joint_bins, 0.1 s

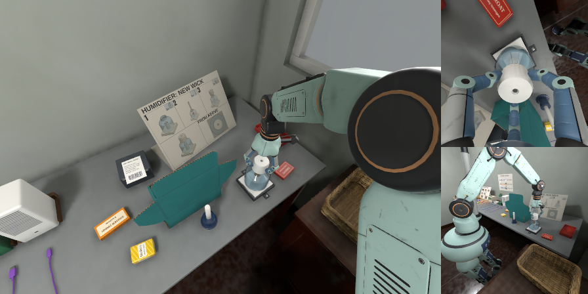R joints -23 29 96 -3 49 -147, 469 204 153, -1 0 -100, -99 13 1, 50, tips 0 -32 146, 28 18 146, -30 17 146. Torso joints 292. Base. Head 17 50. Camera 45 232 720, 61 18 -77, 29 -96 0

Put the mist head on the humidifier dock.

128 128 128 128 128 106 64 128 128 128 128 128 128 128 128 128 128 128 128 128 128 128
